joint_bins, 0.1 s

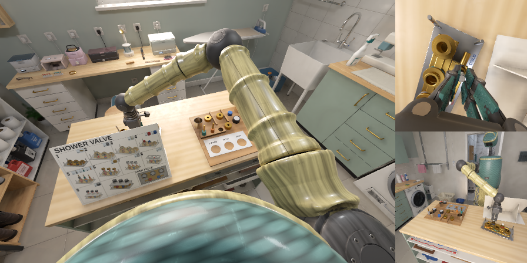R joints 103 5 56 88 -73 -59 -11, 732 146 943, 0 -1 -100, -100 8 0, 13. Torso joints 771. Base. Head -16 50. Camera 124 -21 1615, 61 -17 -77, -27 -96 0

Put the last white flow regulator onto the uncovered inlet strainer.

127 127 127 127 128 129 128 22 128 128 128 128 128 128
